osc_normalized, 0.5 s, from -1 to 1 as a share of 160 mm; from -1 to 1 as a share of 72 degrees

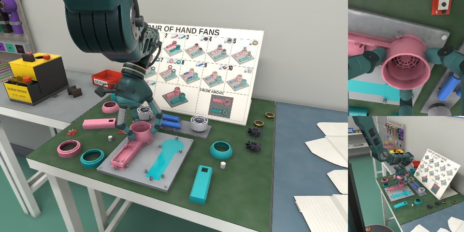R 295 204 44, 6 -8 -99, 99 15 5, 53, tips 0 -36 152, 30 18 152, -29 17 152. Base. Camera -22 -266 422, 59 62 -51, 72 -69 0

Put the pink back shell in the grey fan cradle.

[-0.002, 0.001, -0.034, 0.000, 0.000, 0.000, 0.45, 0.000, -0.099, 0.034, 0.130, 0.071, 0.054, -0.125, 0.056, 0.049, 0.000, 0.000, 0.000]
